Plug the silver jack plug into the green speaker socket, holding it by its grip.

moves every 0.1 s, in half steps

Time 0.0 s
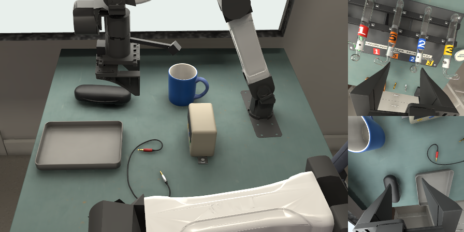C542 R483656459499600499510499400075 L498656312499600501511501401075

hold
R502504490500490500500
R507508474500472497494
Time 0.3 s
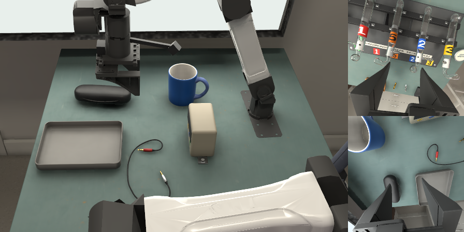C542 R483657459500600499510499401075 L499656312499600501511501401075

R513516453501448494500
R518524431501422492493
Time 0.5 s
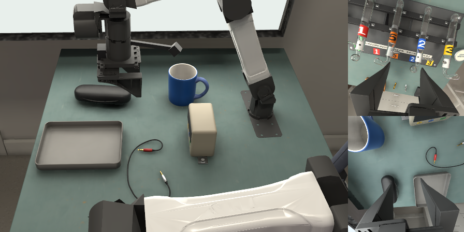C542 R484657456501600499518499402069 L498656312499600501511501401075

R522532420500404490500
R522534414500392487496
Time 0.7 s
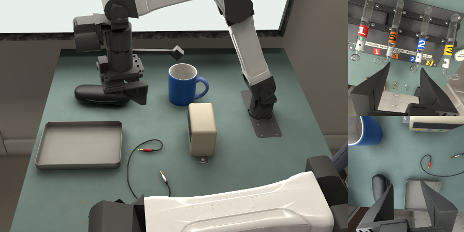C542 R486659450504600500538498407066 L498656312499600501511501401075

R521534413498388488500
R521534413498386488496
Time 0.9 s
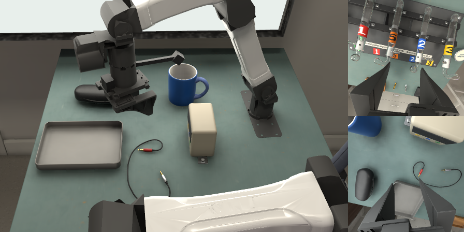C542 R488662443507600501560497420062 L498656312499600501511501401075

R521532413498384488500
R521532413500384487497
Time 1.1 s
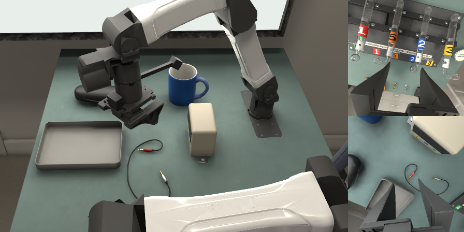C542 R490664435509600503579495439058 L498656312499600501511501401075

R518534412499384486500
R517534411500384487497
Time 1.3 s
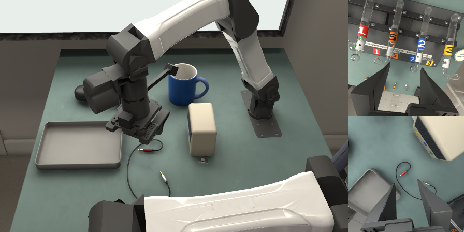C542 R493666428511599506593492463055 L498656312499600501511501401075

R517532416500386487500
R517528424500392487500
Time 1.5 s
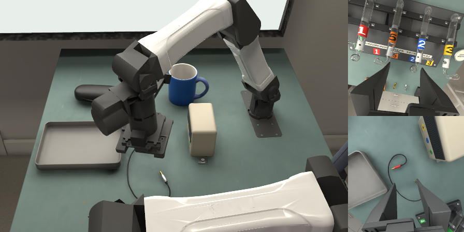C542 R495669421512599508599489489052 L498656312499600501511501401075

R513524435500406490500
R509518448501422492500
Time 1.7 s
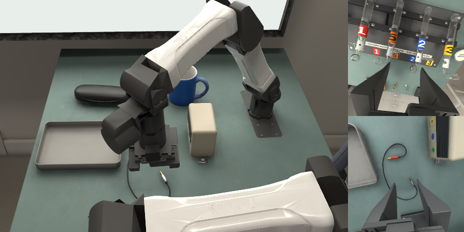C542 R496671415513599511598486513052 L498656312499600501511501401075

R505516465502440493500
R501512479502458496497
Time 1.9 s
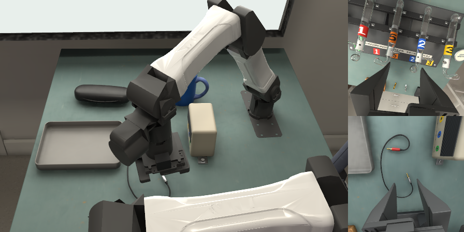C542 R497672411513598513594484529052 L498656312499600501511501401075

R500508490502472496500
R497504497
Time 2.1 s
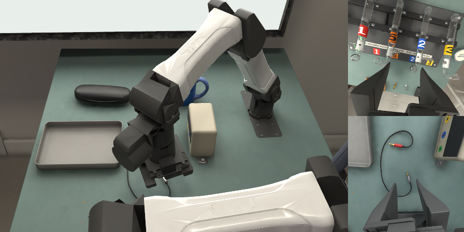C542 R497673410512598514592483536049 L498656312499600501511501401075

hold
hold
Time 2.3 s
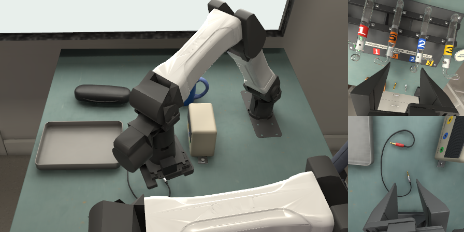C542 R497673409513598514591483539049 L498656312499600501511501401075

hold
R515524487501492489473
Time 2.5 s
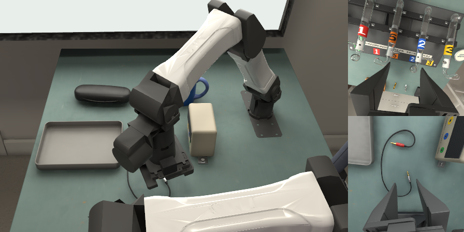C542 R497673409513598514590483539049 L498656312499600501511501401075

R531546475499488480500
R535556474499488477500
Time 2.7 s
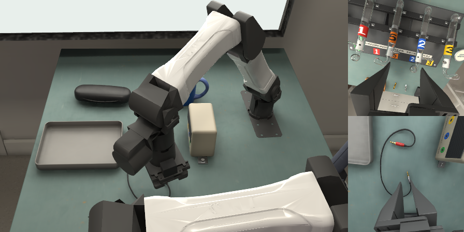C542 R498675409515598515589480541022 L498656312499600501511501401075

R530550480
R518536490
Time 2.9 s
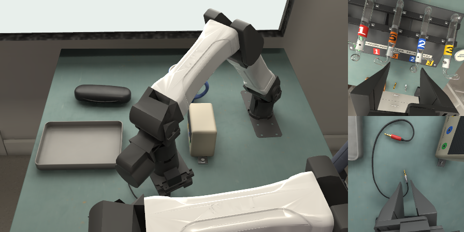C542 R501679407520597516587475543022 L498656312499600501511501401075

R509526495
hold
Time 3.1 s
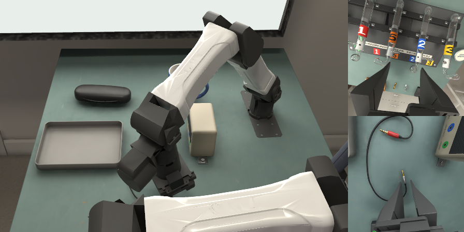C542 R502681407522596516586473543022 L498656312499600501511501401075

hold
hold
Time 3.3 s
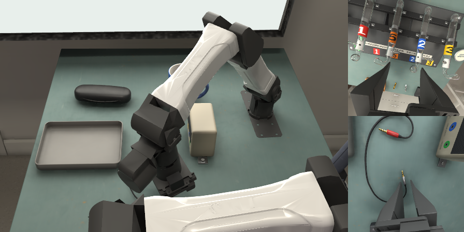C542 R502682407522596516586473543022 L498656312499600501511501401075

hold
hold
R499506498497502500495
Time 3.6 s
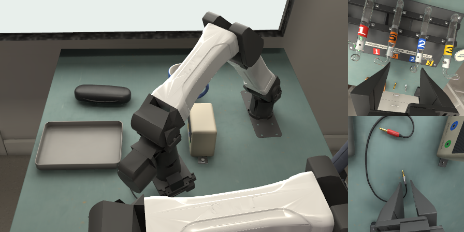C542 R502682407521596516586474544022 L498656312499600501511501401075

R499510498497506500500
R499514498
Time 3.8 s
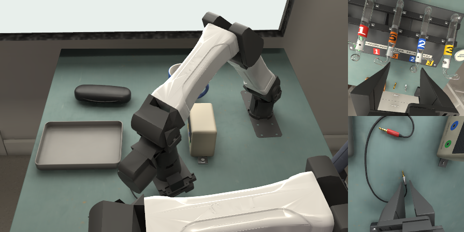C542 R502683407522596516586474543017 L498656312499600501511501401075

R499518496496506501500
R499520496
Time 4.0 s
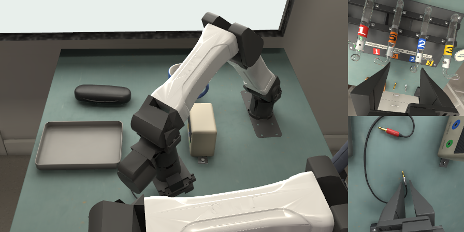C542 R502683407522596515587474543017 L498656312499600501511501401075

R499520496
R498516494
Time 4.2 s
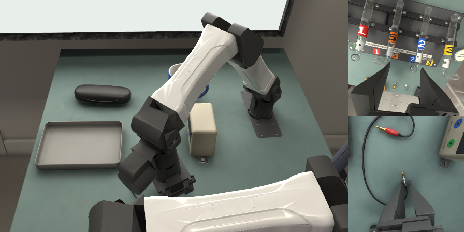C542 R502684407522596515587474542017 L498656312499600501511501401075

R498514494497504500483
hold
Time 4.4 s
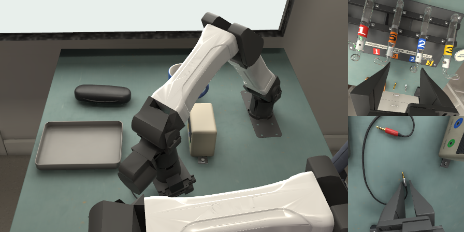C542 R502685407521597514587475542009 L498656312499600501511501401075

hold
R502510496499502498500
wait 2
R503498497500514497500
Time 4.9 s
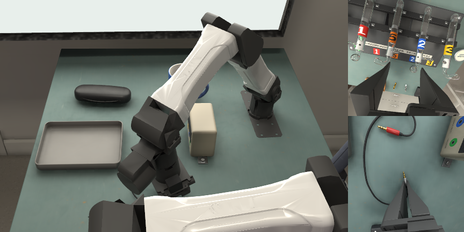C542 R502685407521597514587475542006 L498656312499600501511501401075

R503486500499528496500
R505474509499554493500
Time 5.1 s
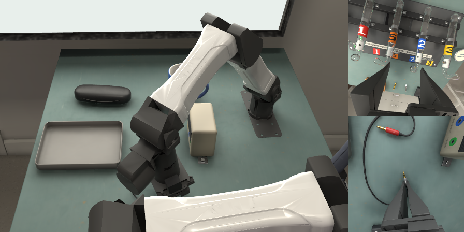C542 R501684407522597513588475539006 L498656312499600501511501401075

R508468522501574492500
R515472534503592487500
